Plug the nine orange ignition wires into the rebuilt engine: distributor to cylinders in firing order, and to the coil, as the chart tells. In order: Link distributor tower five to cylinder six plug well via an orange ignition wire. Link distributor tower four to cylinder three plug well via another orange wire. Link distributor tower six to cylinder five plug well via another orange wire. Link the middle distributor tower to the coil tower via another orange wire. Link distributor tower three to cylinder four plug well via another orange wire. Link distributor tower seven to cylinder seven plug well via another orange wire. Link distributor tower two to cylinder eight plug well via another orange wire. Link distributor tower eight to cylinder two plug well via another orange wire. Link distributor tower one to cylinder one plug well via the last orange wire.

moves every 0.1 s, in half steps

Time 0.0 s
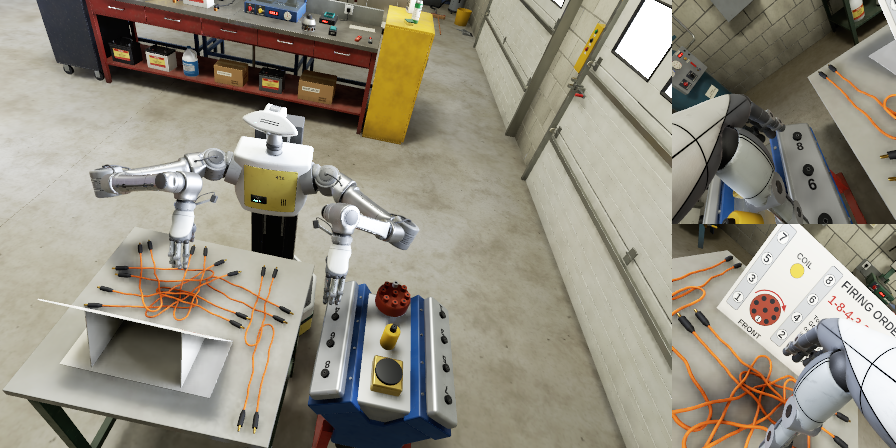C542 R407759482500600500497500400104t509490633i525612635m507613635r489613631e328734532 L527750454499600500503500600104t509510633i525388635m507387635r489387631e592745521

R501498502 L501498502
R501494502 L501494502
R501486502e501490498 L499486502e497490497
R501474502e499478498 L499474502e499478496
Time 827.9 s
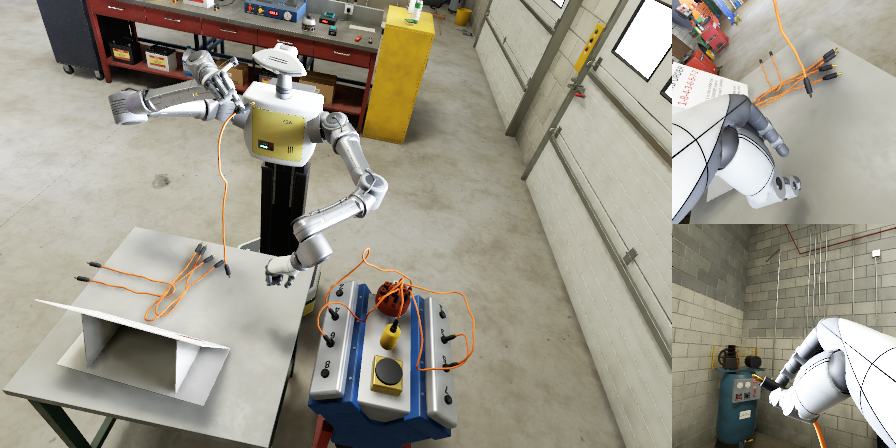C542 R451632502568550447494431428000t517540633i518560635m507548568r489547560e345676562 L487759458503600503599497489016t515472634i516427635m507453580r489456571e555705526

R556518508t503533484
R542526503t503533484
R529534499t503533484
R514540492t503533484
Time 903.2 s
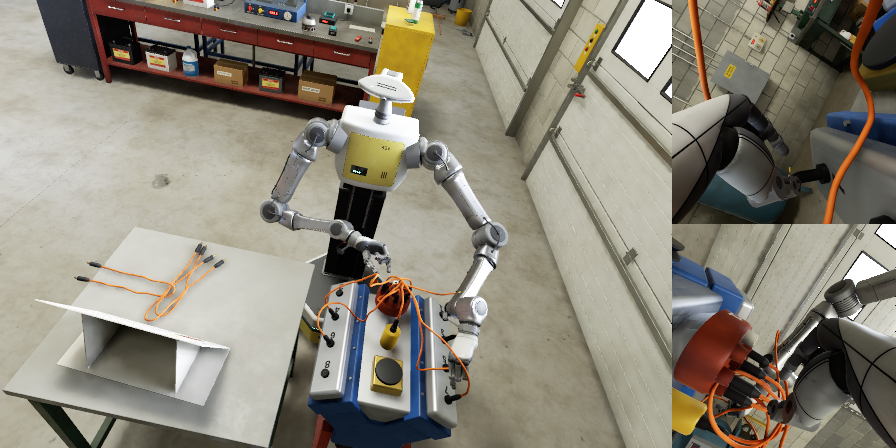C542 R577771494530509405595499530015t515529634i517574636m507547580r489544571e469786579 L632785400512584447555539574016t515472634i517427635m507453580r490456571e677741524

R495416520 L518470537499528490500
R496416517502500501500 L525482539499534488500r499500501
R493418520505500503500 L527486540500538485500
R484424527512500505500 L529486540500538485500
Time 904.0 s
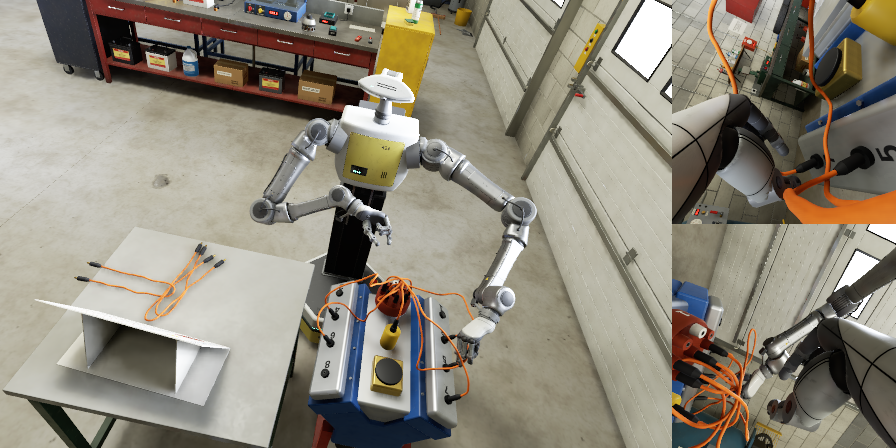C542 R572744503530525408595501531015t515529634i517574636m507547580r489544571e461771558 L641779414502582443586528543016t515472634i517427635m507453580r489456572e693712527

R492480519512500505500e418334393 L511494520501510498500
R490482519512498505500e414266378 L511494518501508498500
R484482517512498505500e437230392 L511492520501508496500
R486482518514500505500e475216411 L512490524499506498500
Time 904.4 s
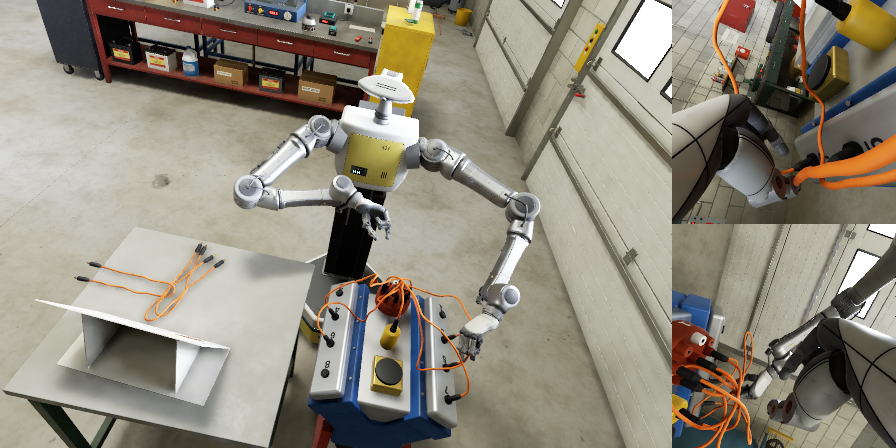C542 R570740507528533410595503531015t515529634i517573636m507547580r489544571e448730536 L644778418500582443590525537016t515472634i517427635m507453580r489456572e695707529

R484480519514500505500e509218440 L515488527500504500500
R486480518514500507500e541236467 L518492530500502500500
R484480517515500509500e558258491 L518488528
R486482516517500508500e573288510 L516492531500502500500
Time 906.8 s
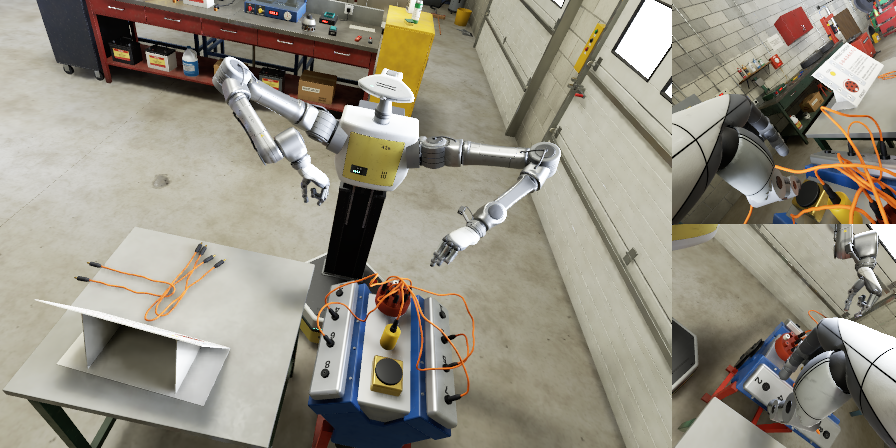C542 R505719520494600494599505490015t515529634i517573636m507547580r489544571e427647583 L608725468464590475566544561016t515472634i517427635m507453580r489456572e706670554

R437494498523512492500 L392488516519490508500
R459496500515508494500 L392488514518488506500
R480498503508504498500 L394490513519486503500e443490416
L394490513519486501500e430480415
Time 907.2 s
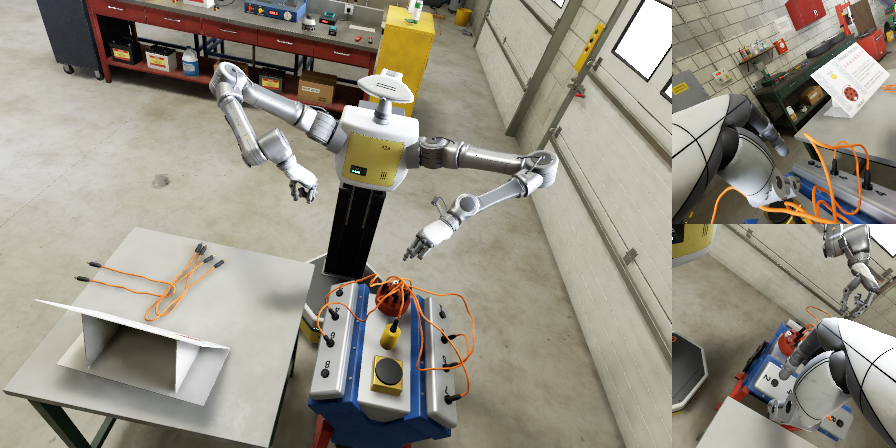C542 R497718520498600503599503485015t515529634i517573636m507547580r489544571e423653586 L585723470462591485559536572016t515472634i517427635m507454580r489456572e697670539

R499498502 L392488516518484497500
L391490516517484495500
L390490514515482494500
L398490514513484493500
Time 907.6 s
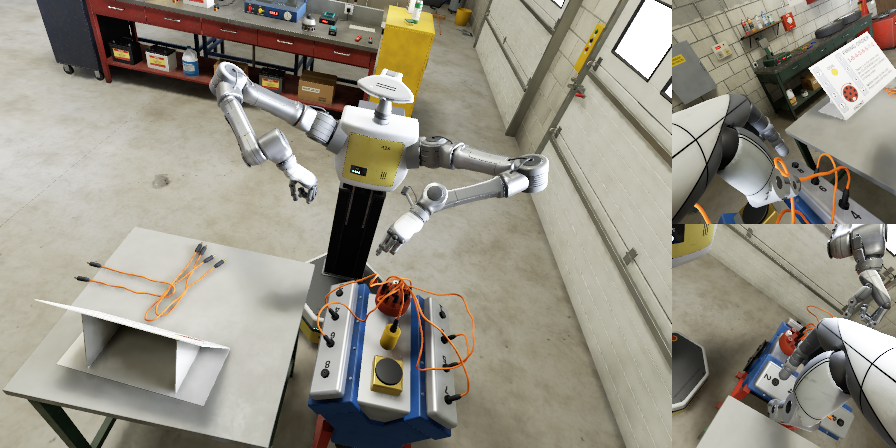C542 R497718520497600503599503485015t515529634i517573636m507547580r489544571e423653586 L562722473466594493550524583016t515472634i517427635m507454580r489456572e680665521

L437492510507490494500
L477494506
hold
hold
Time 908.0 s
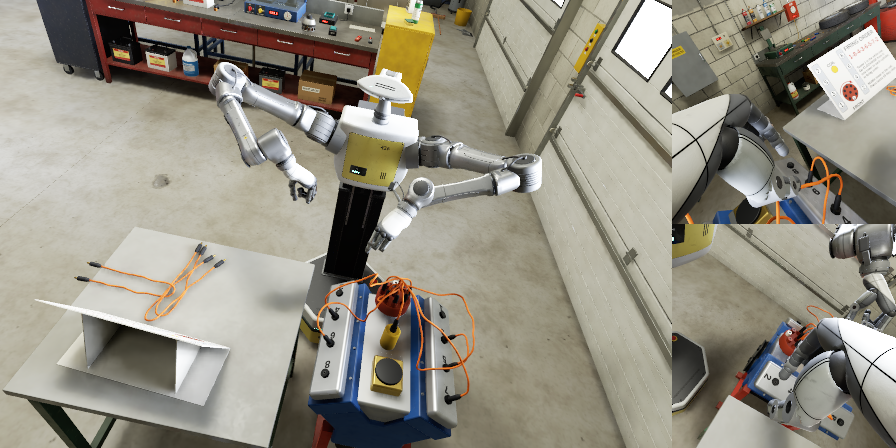C542 R497718520498600503599503485015t515529634i517573636m507547580r489544571e423653586 L556721473468595494548522585016t515472634i517427635m507453580r489456572e671662516

hold
hold
R502500499 L502500499
L504500499
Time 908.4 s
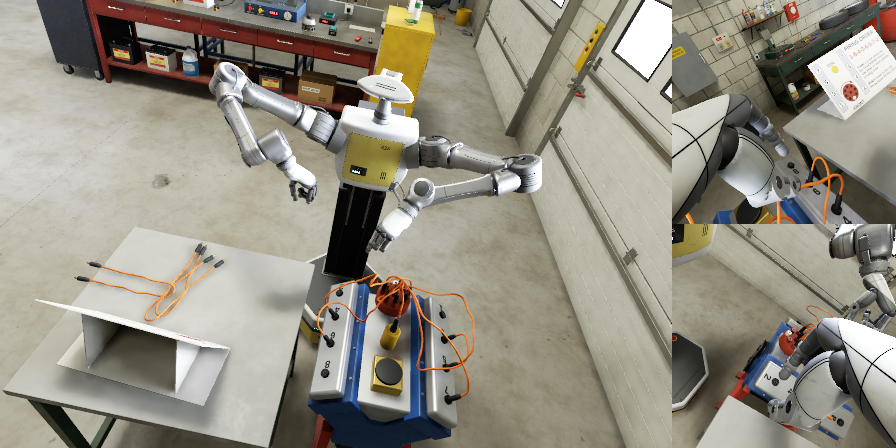C542 R497718520498600503599503485015t515529634i517573636m507547580r489544571e423653586 L556721473468595494549522585016t515472634i517427635m507453580r489456572e671662516

Le500496500
hold
hold
hold
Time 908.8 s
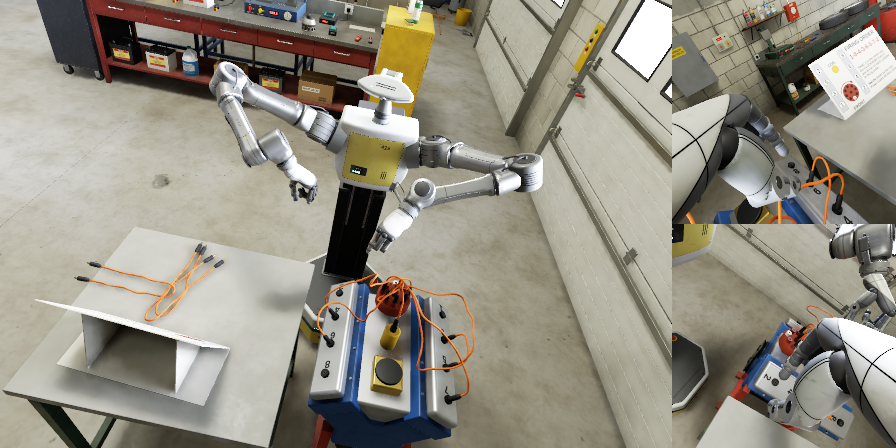C542 R498718520497600503599503485015t515529634i517573636m507547580r489544571e423653586 L557722473468595494549522585016t515472634i517427635m507453580r489456572e671662516

L456496507505492497500
L412494511513484493500e392466458
L386492515514480490500e360458456
L386490515512480489500e360458468
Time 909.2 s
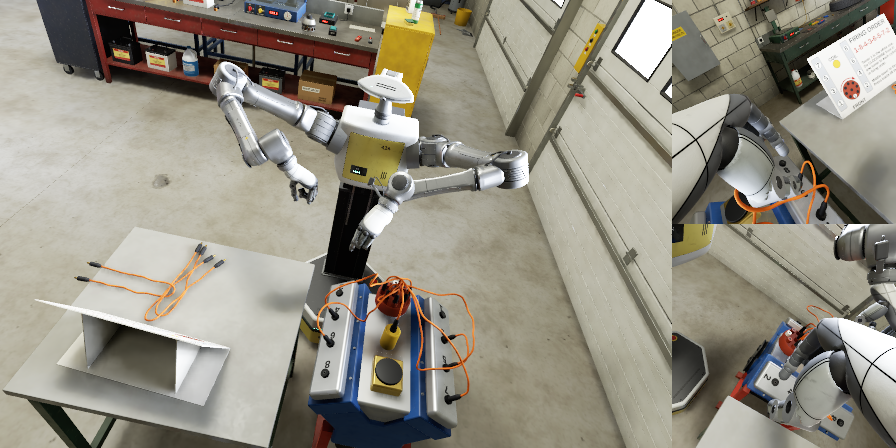C542 R497719519497600503599503485015t515529634i517573636m507547580r489544571e423653586 L540721474473596499540512591016t515472634i517427635m507453580r489456572e654656510

L389488517510480489500e354460480
L393488518510480489500e353466491
R505498503 L399490516508480490500e357474500
L405490514508480490500e368482508
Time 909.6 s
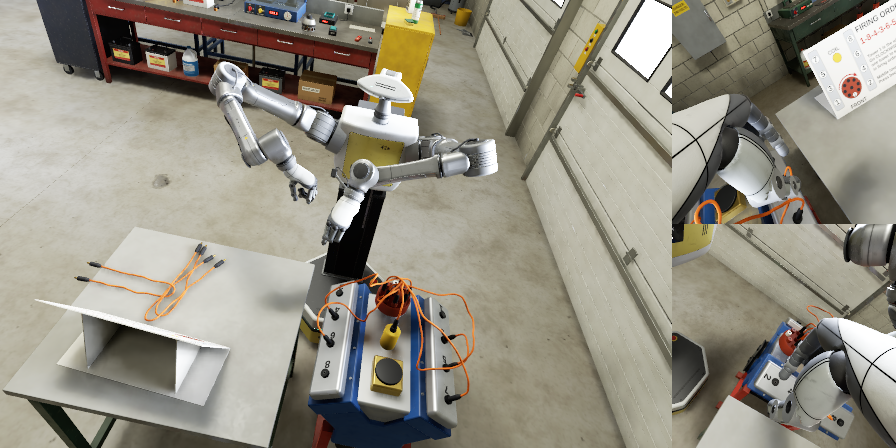C542 R497718520497600503599503485015t515529634i517573636m507547580r489544571e423652586 L520719476480598503529503596016t515472634i517427635m507453580r489456572e625649507

L424492511504484493500e395490511
L451494509503490495500
L478494504
L499496502500498500500
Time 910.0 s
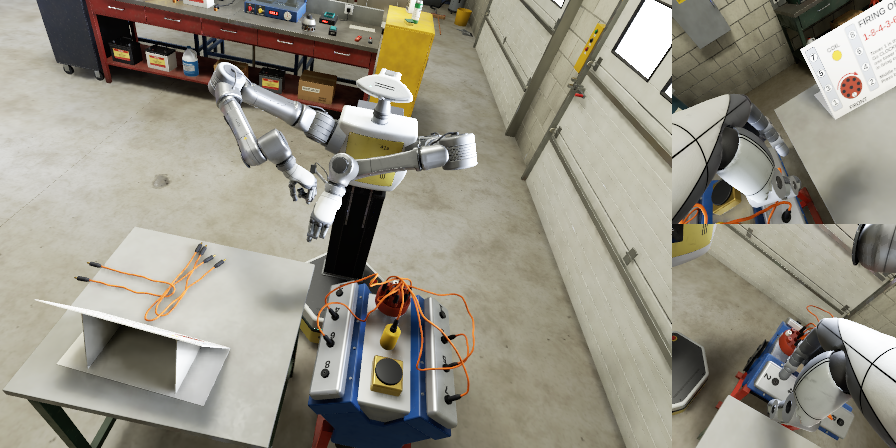C542 R497719519498600503599503485015t515529634i517573636m507547580r489544571e423652586 L508719478484599505521499598016t515472634i517427635m507453580r489456572e610647509

hold
hold
hold
hold
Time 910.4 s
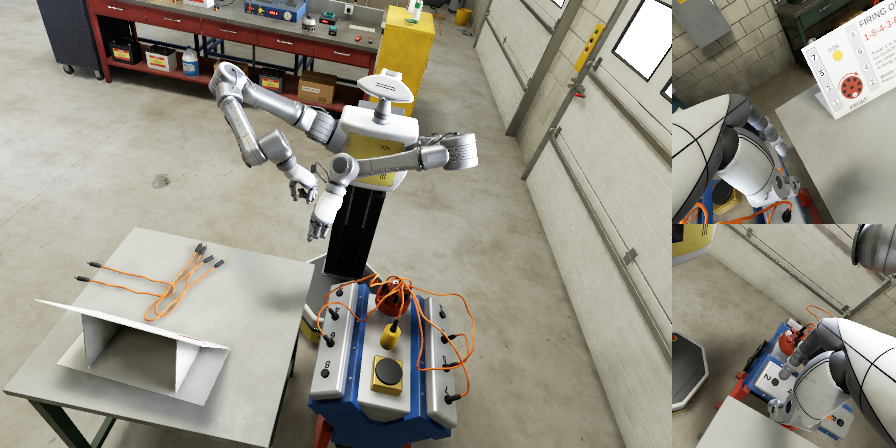C542 R497719519498600503599503485015t515529634i517573636m507547580r489544571e423652586 L508719478484599505521499598016t515472634i517427635m507453580r489456572e610647509

R503498503 L501498502
hold
hold
R503498503
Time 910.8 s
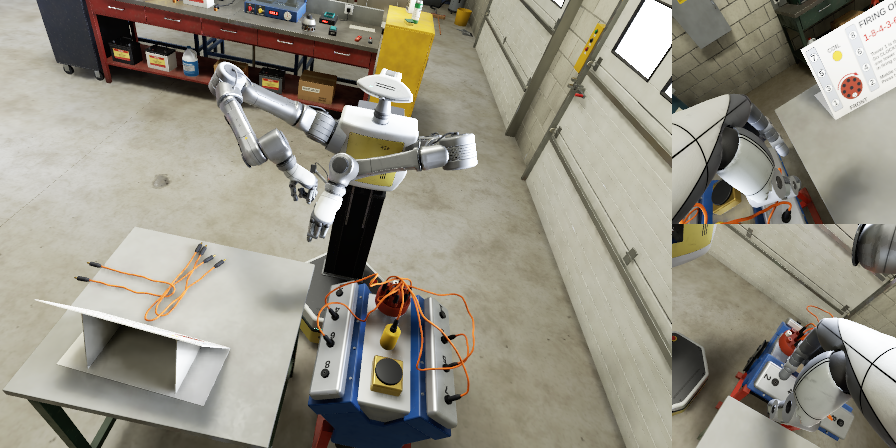C542 R498719520498600503599503485015t515529634i517573636m507547580r489544571e423652586 L508718478484599505521499598016t515472634i517427635m507453580r489456572e609647509

L503498503
hold
B500499500
B501495500
B501489500
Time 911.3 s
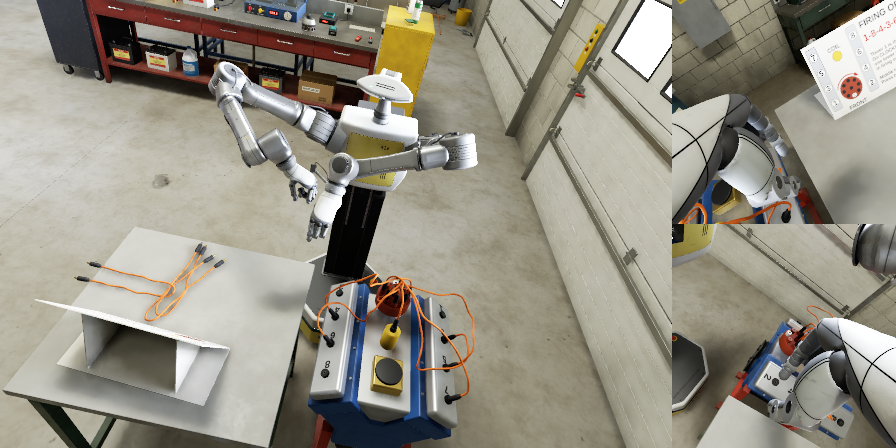C542 R497718520497600503599503485015t515529634i517573636m507547580r489544571e423653586 L508718478484599504521499598016t515472634i517427635m507453580r489456572e609647509

B502483500
B502478500
B503472500
B504466500
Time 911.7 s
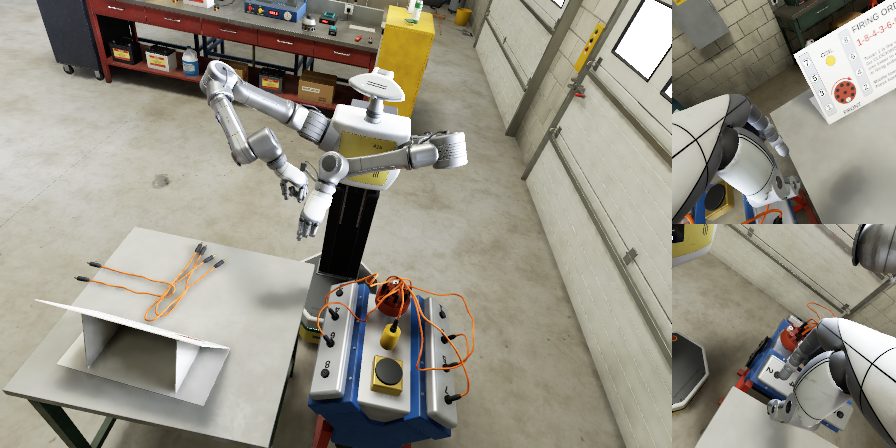C542 R488719520497600503599503485015t515529634i517573636m507547580r489544571e414653586 L499719478484599505521499598016t515472634i517427635m507453580r489456572e600647509

B504461500
B505457500
B505453500
B506448500
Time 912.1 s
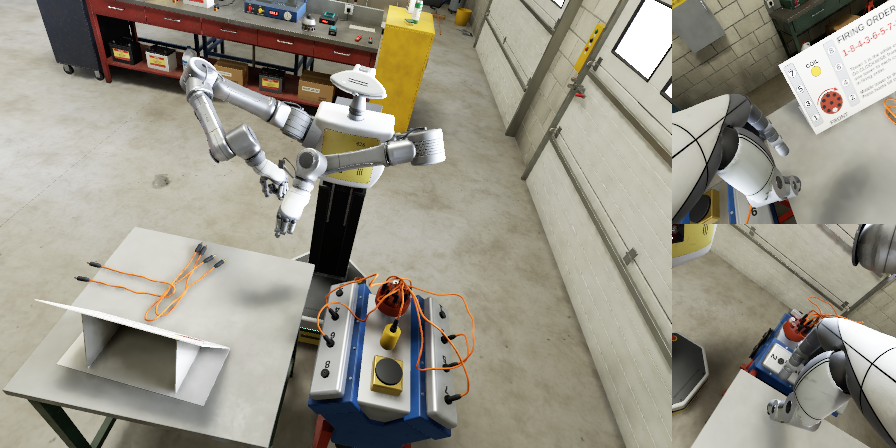C542 R470719520497600503599503485015t515529634i517573636m507547580r489544571e396653587 L481718479484599505521499598016t515472634i517427635m507454580r489456572e582647509

B506444501
B507441501
B507438500
B507436500
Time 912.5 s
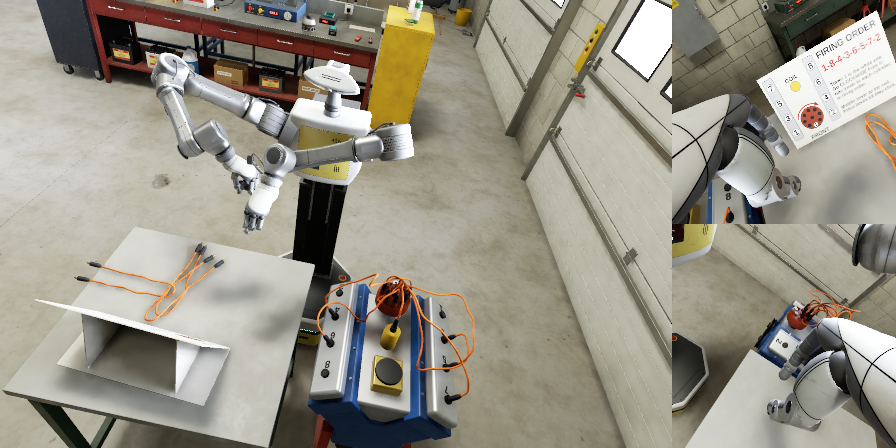C542 R446719521497600503599503485015t515529634i517573636m507547580r489544571e372653587 L456718479484599504521499598016t515472634i517427635m507453580r489456572e558647510

B507434500
B507433500
B507432500
B507431500
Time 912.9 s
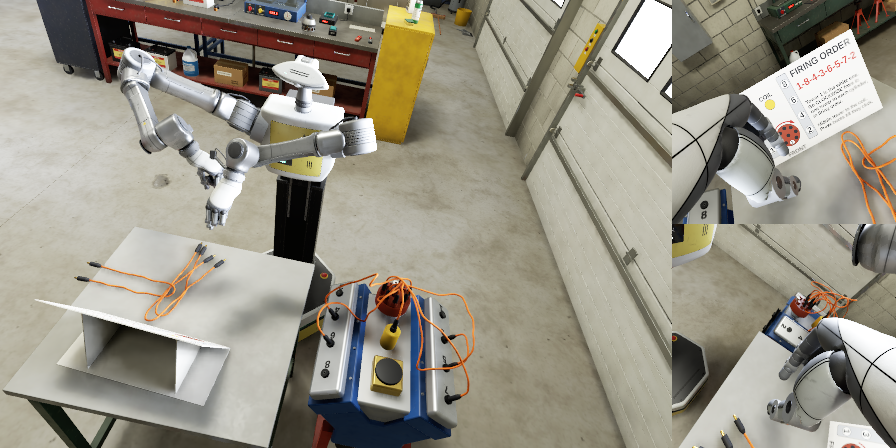C542 R421719522498600503599503485015t515529634i517573636m507547580r489544571e344653588 L432718480484599504521499598016t515472634i517427635m507453580r489456572e530647511

B508431500
B508432500
B507433500
B507434500
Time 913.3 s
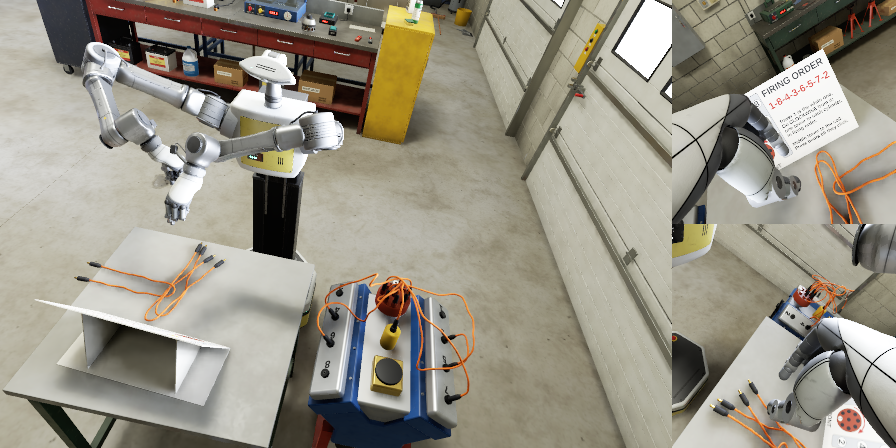C542 R389719522498600503599503485015t515529634i517573636m507547580r489544571e315652588 L400719480484599505521499598016t515472634i517427635m507453580r489456572e501647512

B507437501
B507439501
B506443500
B506446500
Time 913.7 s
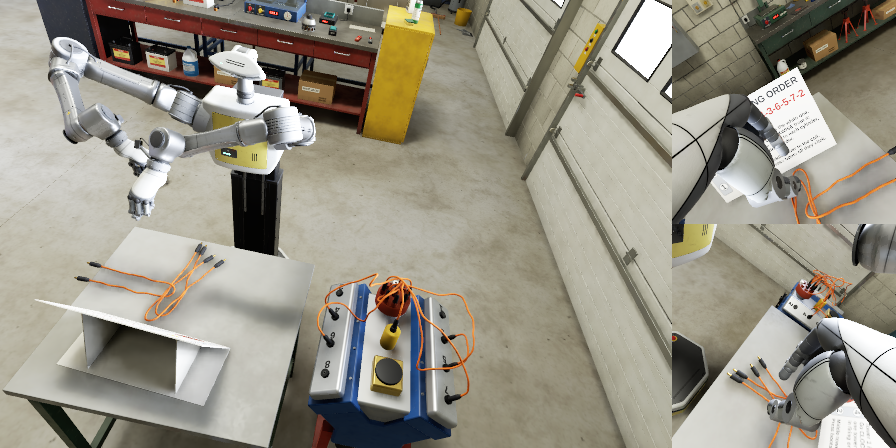C542 R364719523498600503599503485015t515529634i517573636m507547580r489544571e289652589 L374718481484599504521499598016t515472634i517427635m507453580r489456572e476647512

B506450500
B505454500
B504459500
B504464500
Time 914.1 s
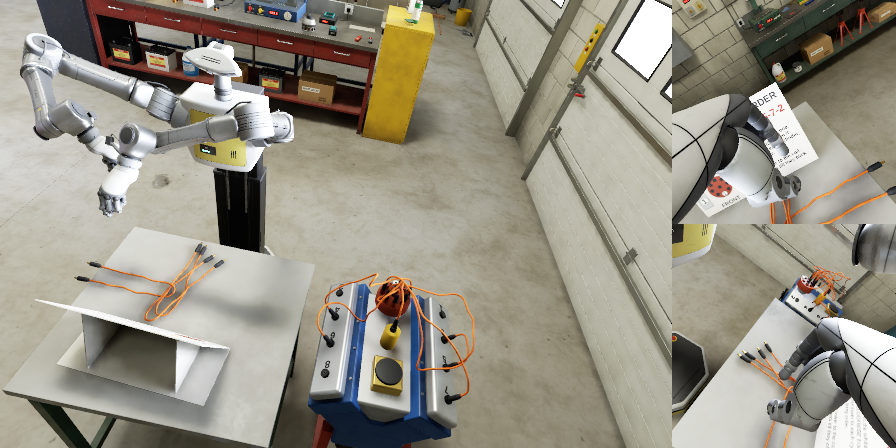C542 R344719523498600503599503485015t515529634i517573636m507547580r489544571e270652589 L355719481484599504521499598016t515472634i517427635m507453580r489456572e457647513

B504469500
B503474500
B502480500
B501486500
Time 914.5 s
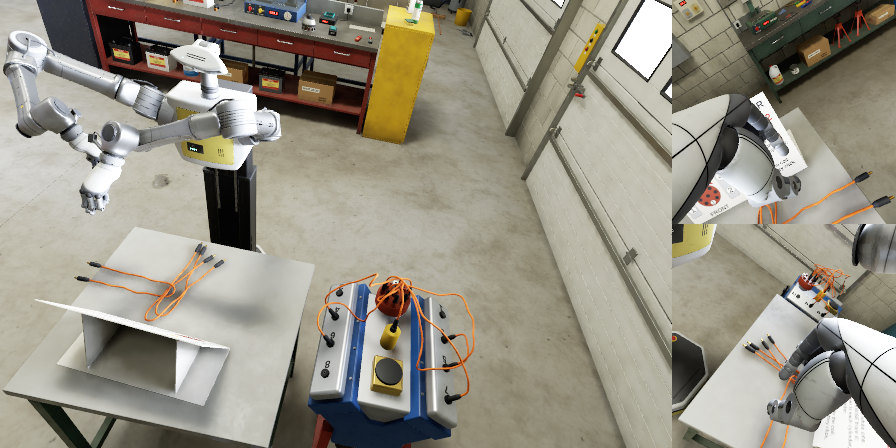C542 R333719523498600503599503485015t515529634i517573636m507547580r489544571e259652589 L343719482484599504521499598016t515472634i517427635m507453580r489456572e445647513

B501492500
hold
hold
hold
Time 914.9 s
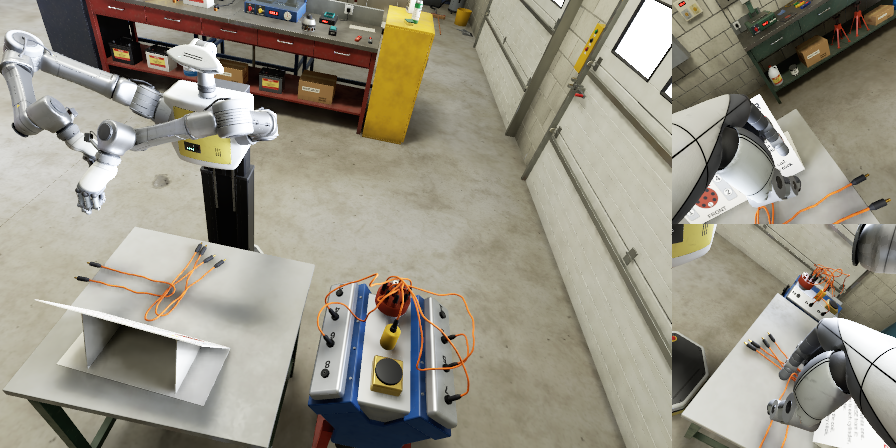C542 R331719524498600503599503485015t515529634i517573636m507547580r489544571e257652589 L342718482484599504521499598016t515472634i517427635m507453580r489456572e443647513

hold
hold
hold
hold
